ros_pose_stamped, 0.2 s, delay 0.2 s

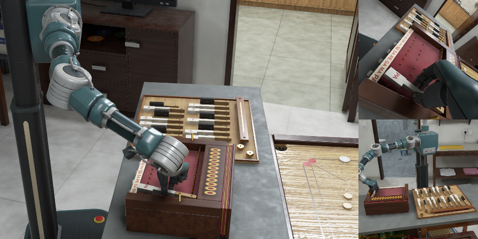R 349 -587 121, -6 6 -100, 28 96 4, 8, tips 15 39 125, 21 63 127, 3 61 126, -10 41 66, -21 39 60. Base. Camera 229 -1686 960, 12 86 -49, 99 -12 2
pose: {position: {x: 0.3489, y: -0.5869, z: 0.1211}, orientation: {x: -0.142, y: -0.989, z: -0.025, w: 0.032}}
gripper: {position: 0.0078}
thumb: {thumb_x: 0.0147, thumb_y: 0.0391, thumb_z: 0.1248}
index: {index_x: 0.0211, index_y: 0.0628, index_z: 0.1266}
middle: {middle_x: 0.0031, middle_y: 0.0609, middle_z: 0.1257}
ring: {ring_x: -0.0099, ring_y: 0.0405, ring_z: 0.0662}
little: {little_x: -0.0215, little_y: 0.0390, little_z: 0.0598}
base: {forward: 0.0000, left: 0.0000, turn_left: 0.000}

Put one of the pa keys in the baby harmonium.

pose: {position: {x: 0.3489, y: -0.5869, z: 0.1191}, orientation: {x: -0.139, y: -0.989, z: -0.026, w: 0.036}}
gripper: {position: 0.0000}
thumb: {thumb_x: 0.0149, thumb_y: 0.0503, thumb_z: 0.1209}
index: {index_x: 0.0209, index_y: 0.0583, index_z: 0.1255}
middle: {middle_x: 0.0038, middle_y: 0.0551, middle_z: 0.1235}
ring: {ring_x: -0.0100, ring_y: 0.0407, ring_z: 0.0662}
little: {little_x: -0.0211, little_y: 0.0398, little_z: 0.0594}
base: {forward: -0.0002, left: 0.0000, turn_left: 0.000}
